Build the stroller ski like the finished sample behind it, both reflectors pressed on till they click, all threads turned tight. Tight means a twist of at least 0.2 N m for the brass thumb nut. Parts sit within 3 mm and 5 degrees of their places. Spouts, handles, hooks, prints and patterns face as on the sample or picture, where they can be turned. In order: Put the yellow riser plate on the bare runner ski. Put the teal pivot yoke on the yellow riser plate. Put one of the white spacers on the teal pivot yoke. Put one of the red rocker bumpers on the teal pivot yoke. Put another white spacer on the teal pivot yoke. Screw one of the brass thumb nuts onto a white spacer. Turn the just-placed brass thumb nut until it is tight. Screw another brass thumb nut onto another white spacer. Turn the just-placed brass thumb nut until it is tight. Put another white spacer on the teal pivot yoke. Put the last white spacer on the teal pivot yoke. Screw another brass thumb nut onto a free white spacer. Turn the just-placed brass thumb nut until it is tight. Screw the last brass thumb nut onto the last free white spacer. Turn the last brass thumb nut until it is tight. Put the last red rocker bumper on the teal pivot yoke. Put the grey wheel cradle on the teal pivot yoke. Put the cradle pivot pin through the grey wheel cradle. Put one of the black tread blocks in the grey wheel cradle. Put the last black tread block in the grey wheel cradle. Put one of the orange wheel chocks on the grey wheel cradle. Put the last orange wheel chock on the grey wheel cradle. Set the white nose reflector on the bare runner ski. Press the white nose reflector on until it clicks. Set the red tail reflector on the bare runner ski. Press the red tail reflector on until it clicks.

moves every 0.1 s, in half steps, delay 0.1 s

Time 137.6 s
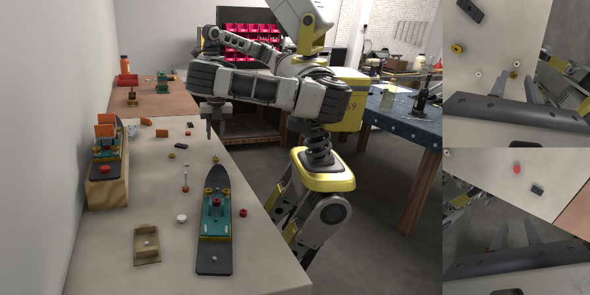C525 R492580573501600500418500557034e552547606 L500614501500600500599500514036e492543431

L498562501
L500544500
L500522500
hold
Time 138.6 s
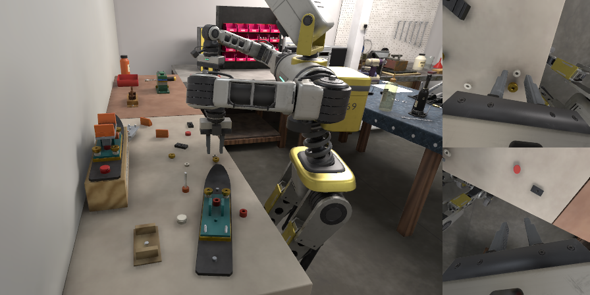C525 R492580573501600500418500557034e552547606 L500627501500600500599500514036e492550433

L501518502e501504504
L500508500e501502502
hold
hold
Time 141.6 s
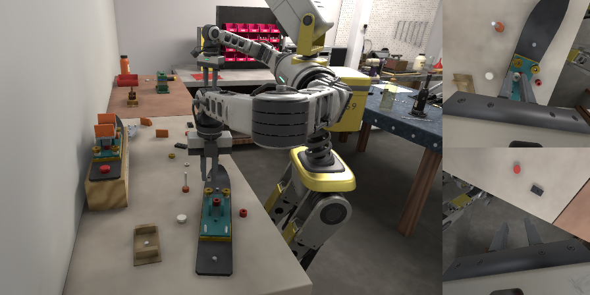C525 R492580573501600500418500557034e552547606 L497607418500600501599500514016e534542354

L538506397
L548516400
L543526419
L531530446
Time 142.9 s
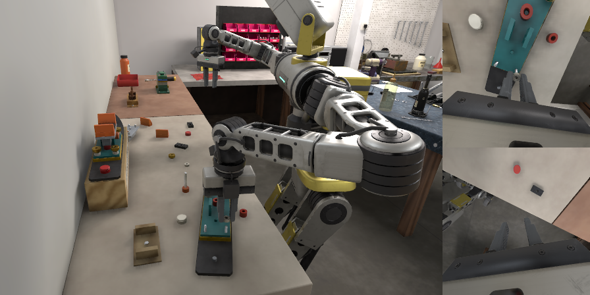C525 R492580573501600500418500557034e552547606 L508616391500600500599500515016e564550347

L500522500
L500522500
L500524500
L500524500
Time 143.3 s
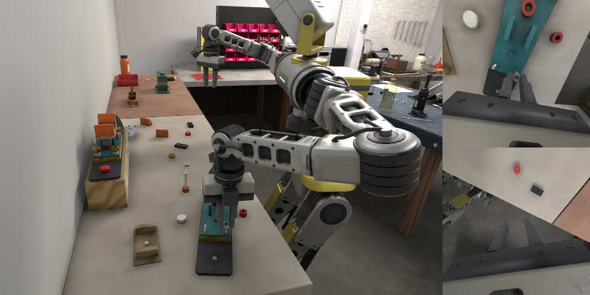C525 R492580573501600500418500557034e552547606 L508621391500600500599500515016e563551347

L500514500
L500506500499500503500
L500502500
L500502500500500500500
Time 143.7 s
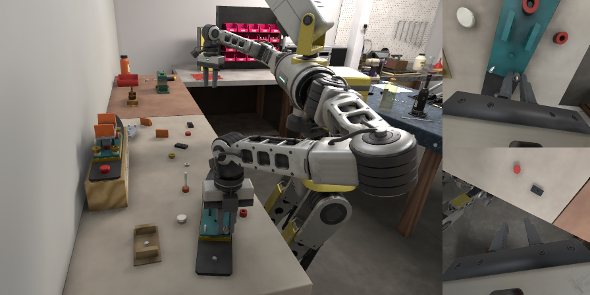C525 R492580573501600500418500557034e552547606 L508623391499600500599501514016e563551347

hold
hold
L500502500500500500512
hold
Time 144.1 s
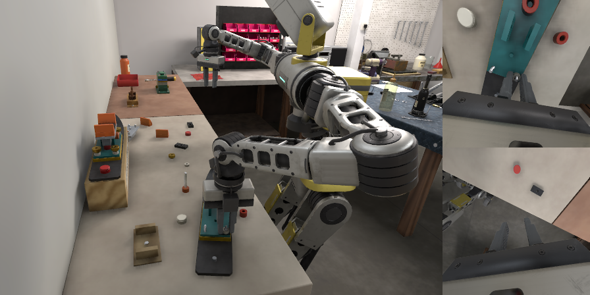C525 R492580573501600500418500557034e552547606 L508623391499600500599501514016e563551347

hold
hold
L500490500
L500474500
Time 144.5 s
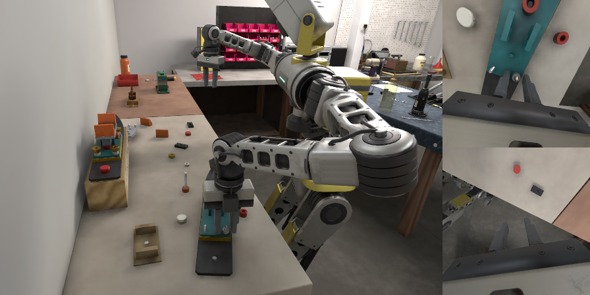C525 R492580573501600500418500557034e552547606 L508623391500600500599500514028e563551347

L492454513
L479434532
L464436558
L451460583e384462525
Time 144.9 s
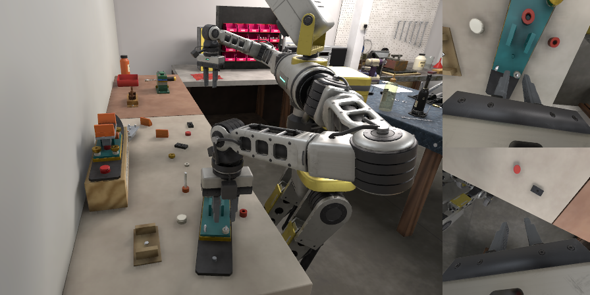C525 R492580573501600500418500557034e552547606 L505612395499600500599501515028e556548347

L447482601
L450494611
L457500615502500499508
L462500615e383480580
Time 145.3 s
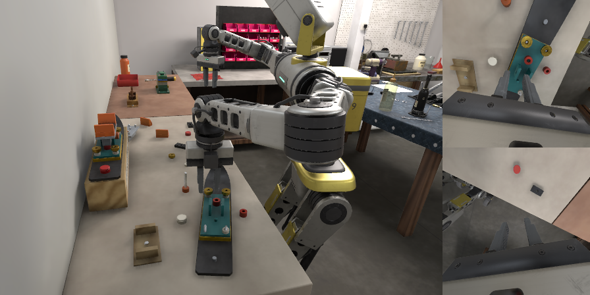C525 R492580573501600500418500557034e552547606 L494609417500600500599500514028e527541358

L464500617e394480589
L465500619e405486596
L465500619e416494603
L467500618e428498603
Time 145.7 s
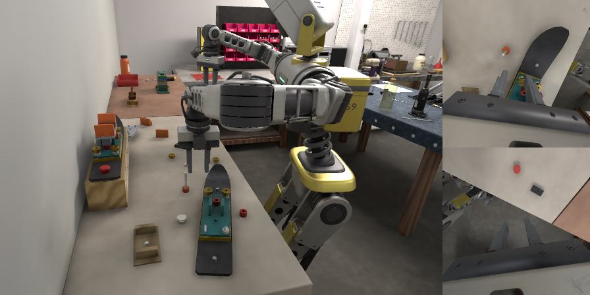C525 R492580573501600500418500557034e552547606 L487608443500600500599500515036e506537378

L469510617500502500500e438506608
L468526615e448518612
L469546611e458532610
L468564603e470544602
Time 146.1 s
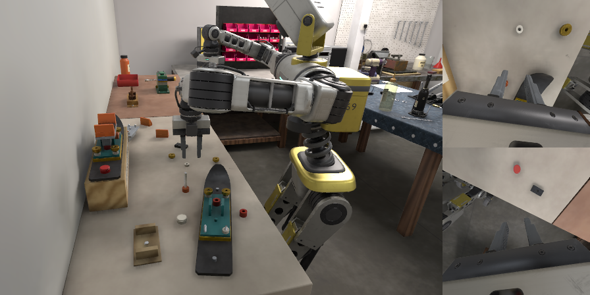C525 R492580573501600500418500557034e552547606 L480612468500600499599500514036e494541403

L475566579e482544581
L484548547
L492524520
L496510506
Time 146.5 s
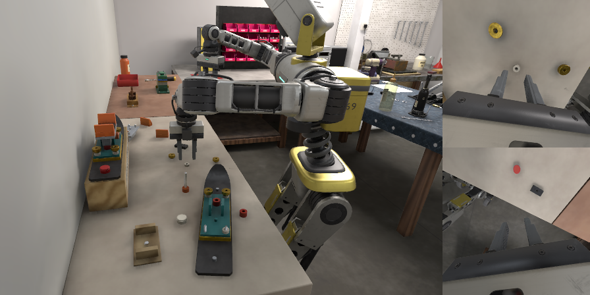C525 R492580573501600500418500557034e552547606 L475624482500600499599500514036e492548416

hold
hold
hold
hold
L502512499
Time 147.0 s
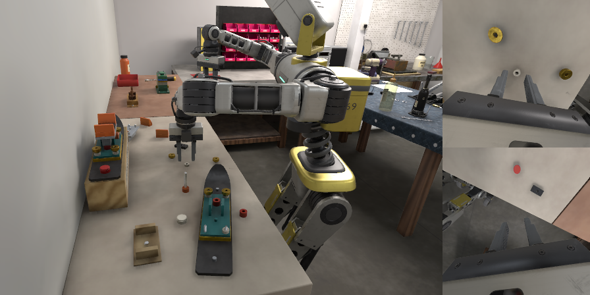C525 R492580573501600500418500557034e552547606 L475624483500600500599500514036e492548416

L503524501
L501526502502500499500
L500520500
L499512498
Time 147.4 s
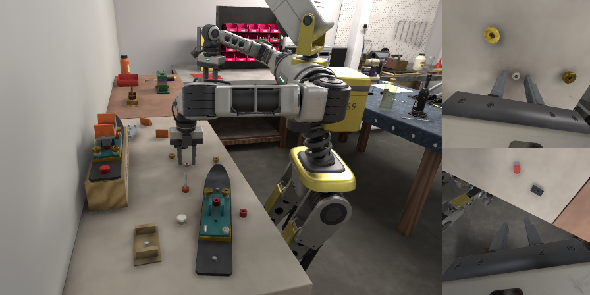C525 R492580573501600500418500557034e552547606 L475629483500600501599500514036e492551416

L500504500
hold
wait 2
L500500500500500500464
hold
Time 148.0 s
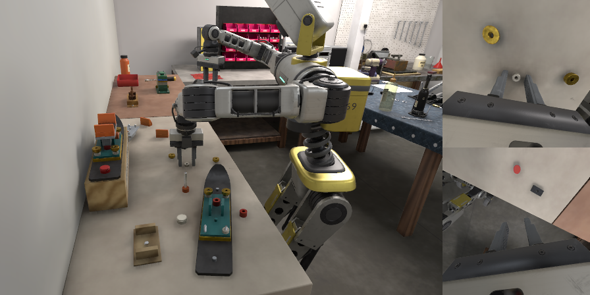C525 R492580573501600500418500557034e552547606 L475630483500600501599500514036e492552416

hold
hold
L501490491
L507474475
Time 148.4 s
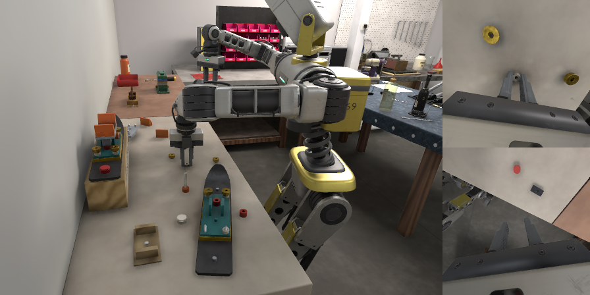C525 R492580573501600500418500557034e552547606 L475629483500600501599500514016e492551415

L510450446
L517426417e518446412
L523416396e531438395
L527424388498500501500
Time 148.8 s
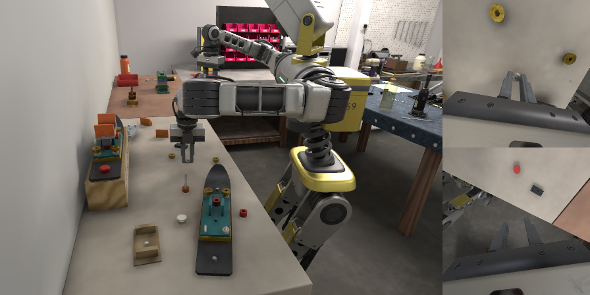C525 R492580573501600500418500557034e552548606 L478617469499600501599500514016e496541398

L526446386
L526474386
L526492384
L526498384e577502406
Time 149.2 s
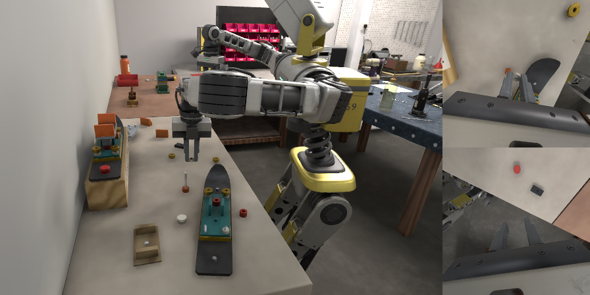C525 R492580573501600500418500557034e552548606 L484607445499600501599501514016e509538375

L526500386e584506414
L524502387e590510422
L524502387
L526500386
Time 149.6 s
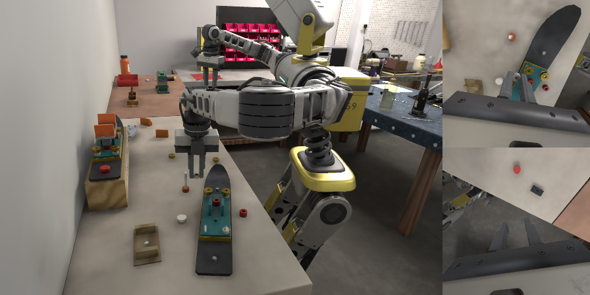C525 R492580573501600500418500557034e552547606 L489608420499600501599501514016e529540357

L525504389
L524518393
L520528414
L513530443
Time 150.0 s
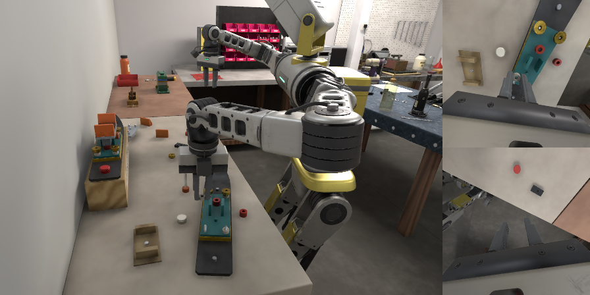C525 R492580573501600500418500557034e552547606 L495610397499600501599501514016e550546348

L505522471
L501512489
hold
hold
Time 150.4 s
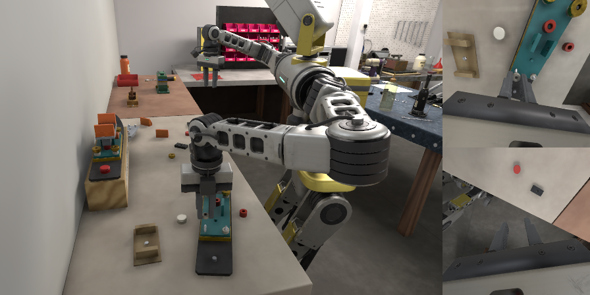C525 R492580573501600500418500557034e552547606 L496614392499600500599500514016e552548348

hold
hold
L499506498
L499514496
L501520496
